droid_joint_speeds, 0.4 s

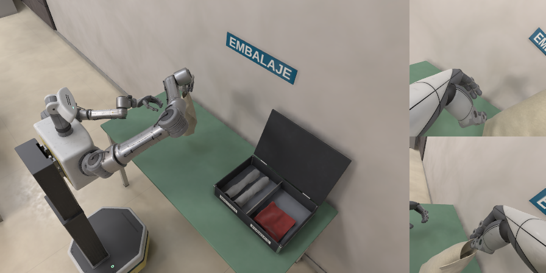R joints 116 56 -99 97 98 -40 31, 734 -72 489, 9 6 -99, 79 60 11, 0, tips 17 40 136, 26 53 135, 6 54 136, -11 51 132. L joints 20 43 -35 116 10 -32 118, 666 139 255, 35 -89 -29, -93 -37 1, 40, tips 14 -23 134, 25 -79 136, 7 -79 135, -12 -79 131. Torso joints 792. Base. Camera -143 -1110 1603, 47 47 -75, 72 -69 2

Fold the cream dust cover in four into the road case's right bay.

[-0.21, 0.00, 0.40, -0.23, 0.60, -0.27, -1.08, 1.00, 0.000, 0.000, 0.000, 0.000, 0.000, 0.000, 0.000, 0.000, 0.000, 0.000, 0.000, 0.000, 0.11, 0.15, -0.12, -0.12, 0.26, 0.28, -0.09, 0.62, 0.000, 0.000, 0.000, 0.000, 0.000, 0.000, 0.000, 0.000, 0.000, 0.000, 0.000, 0.000, 0.000, 0.000, 0.000, 0.000]
